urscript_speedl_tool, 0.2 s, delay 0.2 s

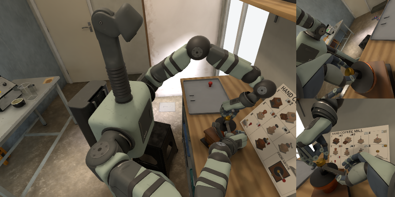R 295 594 478, 9 53 84, 100 -2 -10, 30, tips 13 18 104, 18 61 105, 3 61 105, -10 61 102. L 297 568 552, -1 100 0, 93 1 -37, 14, tips 14 -20 104, 14 -56 105, 5 -38 52, -9 -36 47. Base. Camera 780, -7 61 79, 99 12 0

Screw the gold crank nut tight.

speedl(in_tool([0.000, 0.000, 0.000, 0.00, 0.00, 0.00]), a=5) # right
rq_move(162) # right
set_thumb([0.000, 0.000, 0.000]) # right
set_index([0.000, 0.000, 0.000]) # right
set_middle([0.000, 0.000, 0.000]) # right
set_ring([0.000, 0.000, 0.000]) # right
speedl(in_tool([-0.002, 0.001, 0.001, 0.01, -0.01, -1.53]), a=5) # left
rq_move(184) # left
set_thumb([0.000, 0.007, 0.000]) # left
set_index([0.000, -0.011, 0.000]) # left
set_middle([0.000, 0.003, 0.026]) # left
set_ring([0.000, 0.003, 0.016]) # left
set_base([0.000, 0.000, 0.00])
